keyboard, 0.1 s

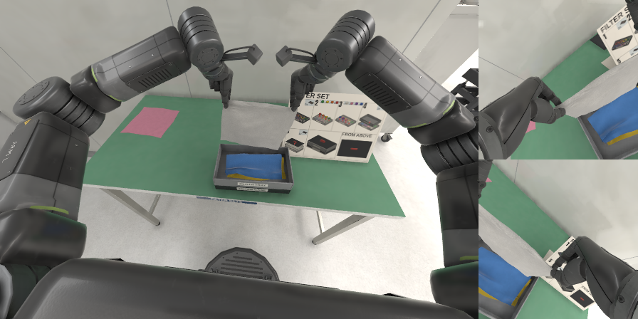R 172 296 449, 0 100 0, -3 0 100, 0, tips 15 34 125, 18 46 124, 6 45 63, -10 43 56, -22 42 51. L -42 295 463, 0 100 0, -14 0 -99, 0, tips 15 -37 125, 17 -52 126, 7 -45 63, -10 -43 56, -22 -41 51. Base. Head 6 52. Camera 628, 0 79 61, 100 0 0

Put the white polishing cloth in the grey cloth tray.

R> f2 L> f4
